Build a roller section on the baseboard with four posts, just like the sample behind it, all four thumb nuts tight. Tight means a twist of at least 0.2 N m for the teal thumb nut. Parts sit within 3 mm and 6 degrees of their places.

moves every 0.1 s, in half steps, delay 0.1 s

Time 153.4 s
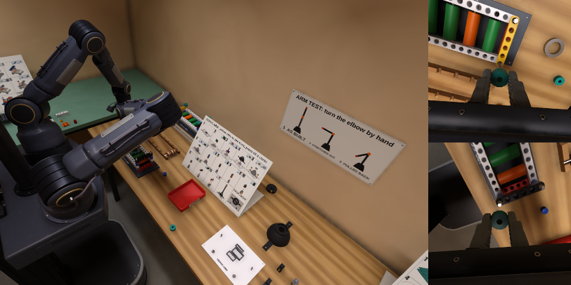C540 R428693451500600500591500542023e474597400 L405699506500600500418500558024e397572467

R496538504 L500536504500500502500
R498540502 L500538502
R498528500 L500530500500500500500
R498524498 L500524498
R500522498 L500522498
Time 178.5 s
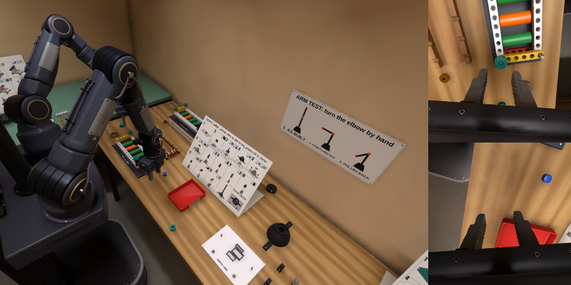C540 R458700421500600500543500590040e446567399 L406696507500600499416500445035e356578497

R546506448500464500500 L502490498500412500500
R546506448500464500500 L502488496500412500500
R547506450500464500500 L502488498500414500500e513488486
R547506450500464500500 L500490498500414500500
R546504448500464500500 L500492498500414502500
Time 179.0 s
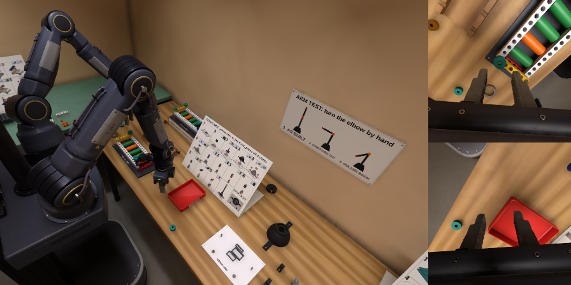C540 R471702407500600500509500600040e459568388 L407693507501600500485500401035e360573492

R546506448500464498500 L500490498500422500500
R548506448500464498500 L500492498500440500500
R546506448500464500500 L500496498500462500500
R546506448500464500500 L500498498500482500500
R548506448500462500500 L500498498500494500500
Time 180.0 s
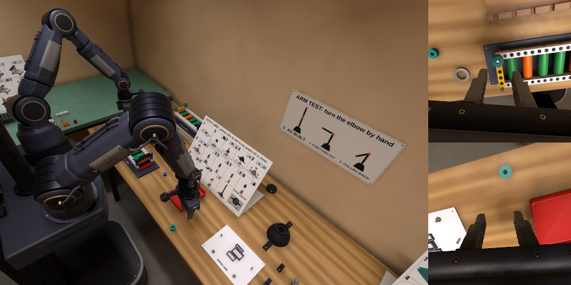C540 R497705380500600500443500582040e477575356 L407691507500600500548500412035e364570488

R546506448500464500500e515524438
R546506448500462500500
R547506450500462500500
R547506450500464500500
R545506450500464500500 L498498498500500500506
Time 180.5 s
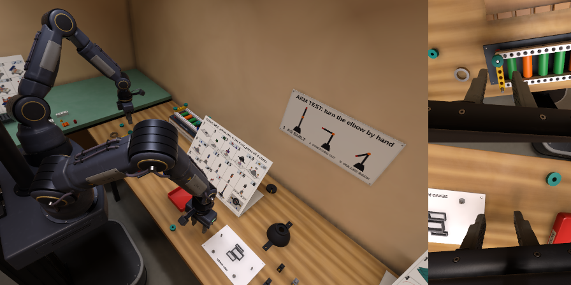C540 R511707366500600500418500557040e480581340 L407691507500600500548500412035e364570488

R541504453500466498500
R537504457500470498500
R529502468500476500500 L498500500
R522502477500482500500
R511500489
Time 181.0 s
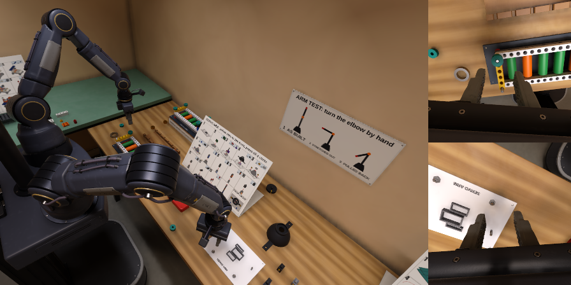C540 R521709354500600500405500530040e482587330 L407691507500600500548500412041e364569488

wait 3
R498498498
hold
L496498500
hold
hold
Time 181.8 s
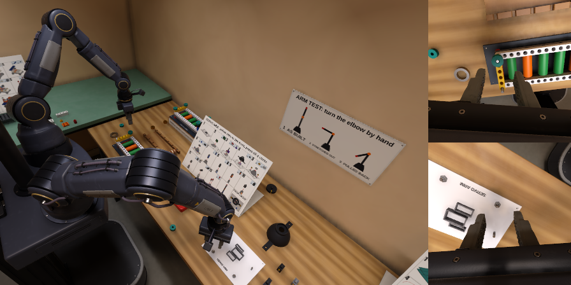C540 R523709353500600500404500527040e482588329 L407691507500600500548500412041e364569488

hold
B499503500
B495513501
B489526503
B483538504
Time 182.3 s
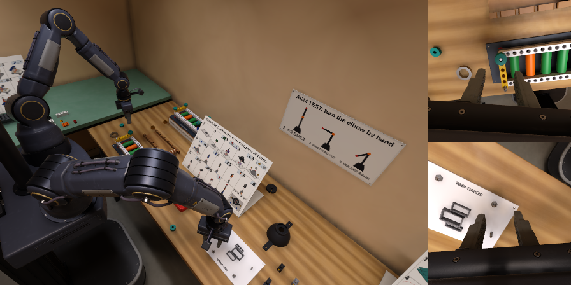C540 R520710355499600500404499527040e480588330 L404691508499600500548501412041e362569489

B479547504
B477553505
B477553505
B479550505
B482544504
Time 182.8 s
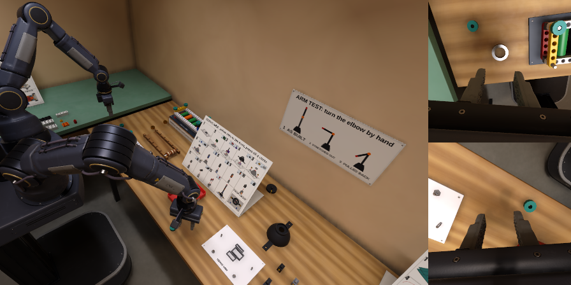C540 R494709371500600500403500525040e456588344 L374691522500600500550500413041e335569501

B485534503
B490522502
hold
hold
hold
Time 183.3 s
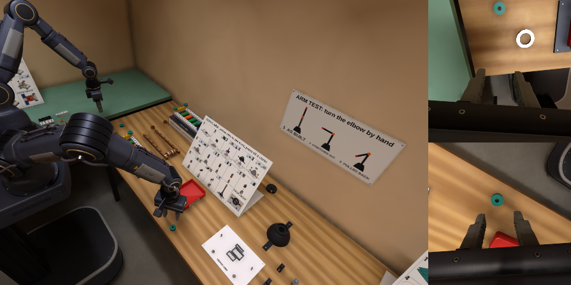C540 R481709378500600500403500524040e441588353 L361691529500600500550500414041e318570508

hold
hold
L496500500
hold
hold
R498498500500496500500 L500500500500498500500
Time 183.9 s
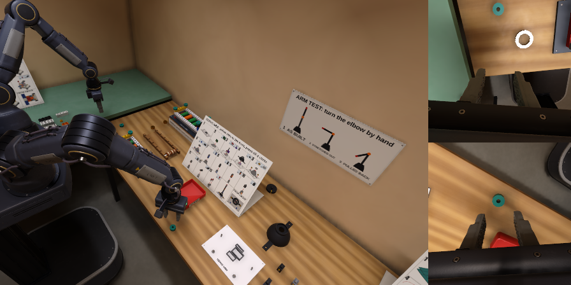C540 R482709378500600500403500524040e441588353 L361691528500600500550500414041e319570508

R498498498500480500500 L505506505500490500500
R498500498500458500500 L511514511500478500500
R500502498500436500500 L520524516500466500500
R500504498500420500500 L529530521500456500500
R500504498500414500500 L531532525500450500500
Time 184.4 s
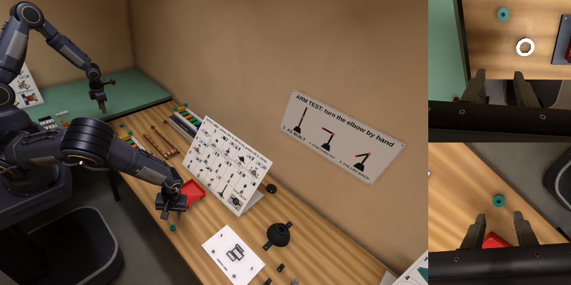C540 R482710377500600500400500494040e441590350 L364695531500600500563500423041e323572510

R498504498500412500500 L529532525500450498500
R498506498500410498500 L531534525500450498500
R498510498500410498500 L531536527500448500500
R498524498500426500500 L531540527502450500500
R500540498500444500500 L531548525502450500500
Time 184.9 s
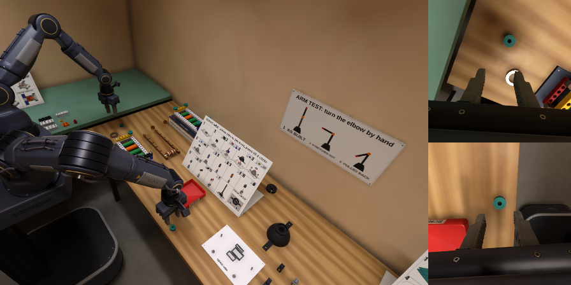C540 R482712377500600499437500422040e441594345 L373704538500600499592500461041e335582513

R500544498502472500500e513542490 L526558519500458500500
R498538500e511536495 L520564516500466498500
R498520500 L509552511502480498500
R498504500500500500500 L500534504
L498518500
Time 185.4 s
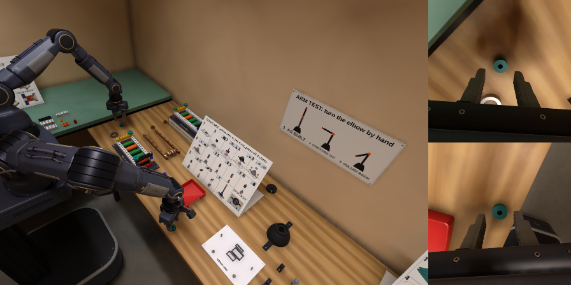C540 R482722377500600500460500408040e444603343 L380719543500600500600500496041e345596515

L498504500500500500500
hold
hold
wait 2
R496498500
R496498502
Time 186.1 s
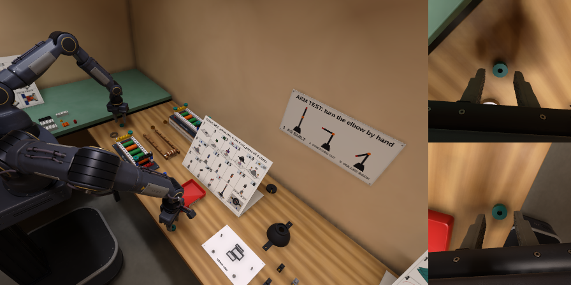C540 R482722377500600500460500408040e444603343 L380722543500600500600500496041e346597516

hold
hold
hold
R498516498 L500518498
R498532498 L500534498
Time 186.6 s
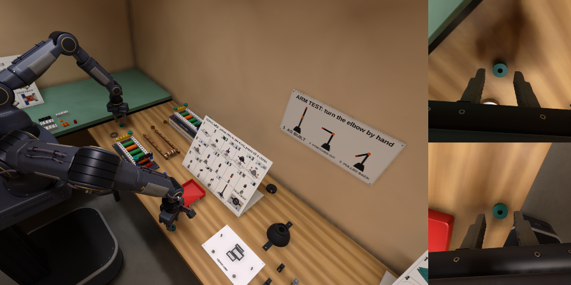C540 R482722377500600500460500408040e444603343 L380722543500600500600500496041e346597516

R498534498 L500536498
R500524500498500498500 L498526498
R498512500 L498514498
hold
R498500498
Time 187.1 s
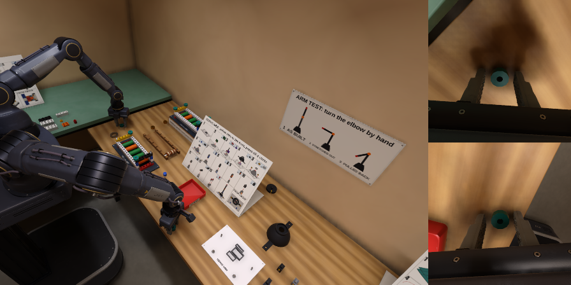C540 R482729377500600499460499408040e447608345 L380729543500600500600500496041e348604517

hold
R498498500500500500460 L498500500500500500460
hold
hold
hold
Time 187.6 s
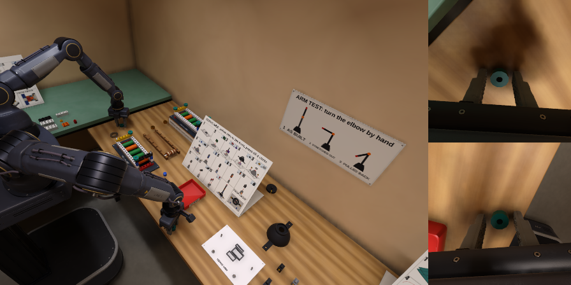C540 R482729377500600499460499408040e447608345 L380729543500600500600500496030e348604517

hold
hold
R498494498 L498494500
R498474500 L498474498
R496450504500498500500 L500450496500496500500
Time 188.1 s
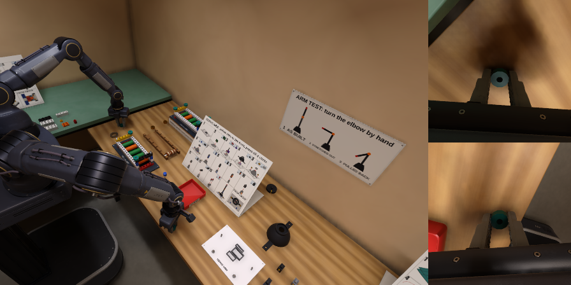C540 R482728377500600499460499408023e446608345 L380728543500600500600500496025e348603517

R490426515500490500500 L502428484500480500500
R484416532502480500500 L504416467500460500500
R477430547500472500500 L506428451500440500500
R472452556500466500500 L509450439498428500500
R471470562500464500500e502488518 L510468434498422500500
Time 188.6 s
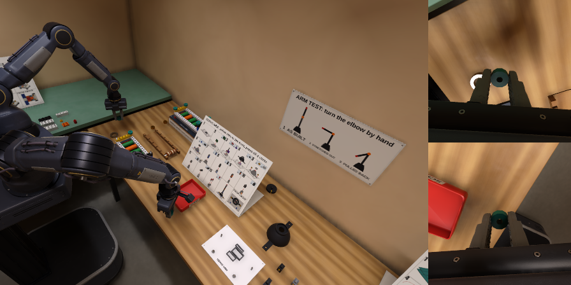C540 R478710385501600500476500403023e442594346 L381710534500600500595500531025e348587508

R471480564500462500500 L510478432500420500500
R471486562500462500500 L510482434500420500500e531474442
R471486560500464502500 L511484436500422500500e528480442
R469486562500464502500 L510484434500422500500
R469486564500462500500 L512484432500420500500
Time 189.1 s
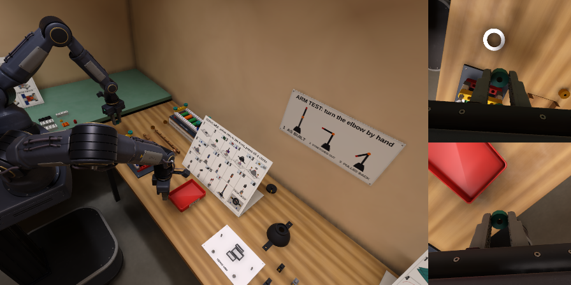C540 R471705402500600500511500401023e443592352 L385704516500600500547500588025e356578492

R471486562500464500500 L510484434498420500500
R471486560500464500500 L511484436498422500500
R471486560500464500500 L509484439500428500500
R469486562500464500500 L507486443500432500500
R469486564502464500500 L507490455500448500500
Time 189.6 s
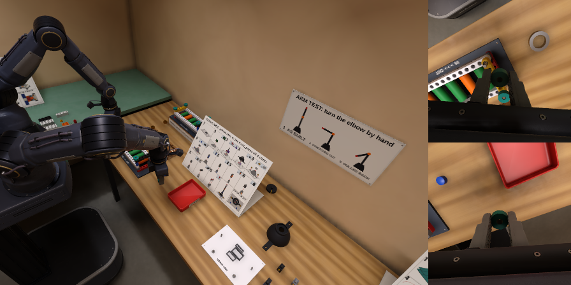C540 R463702419500600499545500411023e445592361 L389700498500600500476500597025e363573471

R471486562502464500500 L503494471500466500500
R471486564500462500500 L500496486500482500500
R471486560500464500500
R469486562500464500500e509514539
R469486562500464500500e507514541
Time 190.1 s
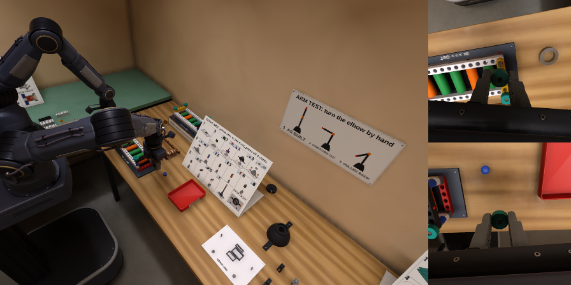C540 R455699436500600500573500432023e447594372 L390699493500600500455500589025e365572462

R471486560500464498500e505514544
R471486562500464500500
R471486562500462500500
R471486560500464500500
R471486558502466500500
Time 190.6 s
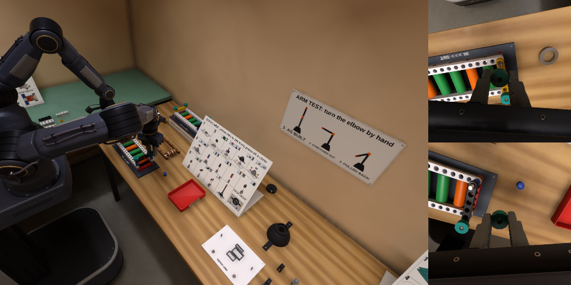C540 R447695453500600499592500462023e448598384 L390699493500600500455500589025e365572463

R474488551502468500500
R480492539500476500500
R485494528500484500500
R491496513500492500500
R496496502
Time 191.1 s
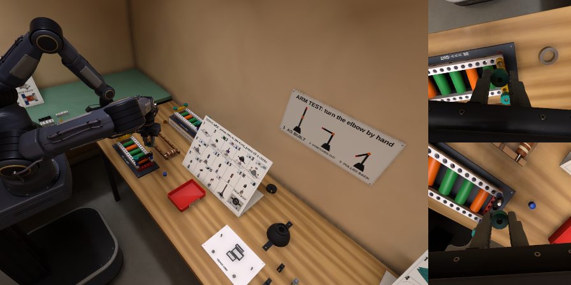C540 R442693464500600500599500484023e447600394 L390699493500600500455500589025e365572463

hold
hold
hold
hold
R498520502 L500518502
R501538506 L502538502
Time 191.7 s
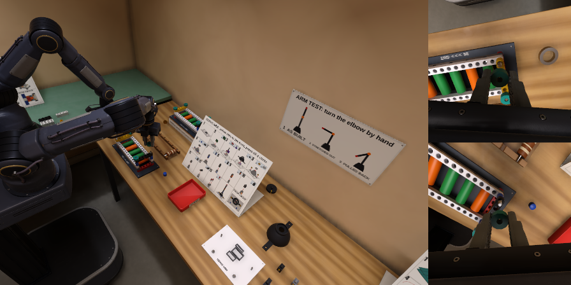C540 R442693464500600500599500484023e447600394 L390699493500600500455500589025e365572463

R501538506 L502538502
R498528502 L500528502
R498524500e505522505 L498524498
R498522500e504522504 L498522498
R498520498e503516506 L498522500
